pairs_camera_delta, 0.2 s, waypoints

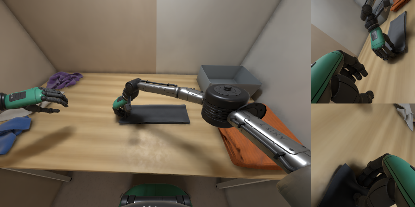R -179 61 597, 8 64 77, -100 4 7, 23, tips 15 27 124, 21 66 125, 4 63 125, -12 63 122, -27 66 109. L -413 17 450, 27 34 90, -81 58 3, 31, tips 15 -24 124, 21 -69 125, 4 -69 125, -13 -70 122, -28 -72 109. Base. Head 0 40. Camera 496, 0 -68 -73

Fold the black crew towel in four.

R: position x=+4 y=+1 z=+2 rotation rx=-0.1 ry=+0.0 rz=+0.0 grip=-7 thumb thumb_x=+0 thumb_y=+3 thumb_z=+1 index index_x=+0 index_y=-5 index_z=+0 middle middle_x=+0 middle_y=-5 middle_z=+0 ring ring_x=+0 ring_y=-5 ring_z=+0 little little_x=+0 little_y=-5 little_z=+0 | L: position x=+0 y=+0 z=+0 grip=+1 thumb thumb_x=+0 thumb_y=+0 thumb_z=+0 index index_x=+0 index_y=+0 index_z=+0 middle middle_x=+0 middle_y=+0 middle_z=+0 ring ring_x=+0 ring_y=+0 ring_z=+0 | base forward=+0 left=+0 turn_left=+0.0 | head pan=+0.0 tilt=-0.1
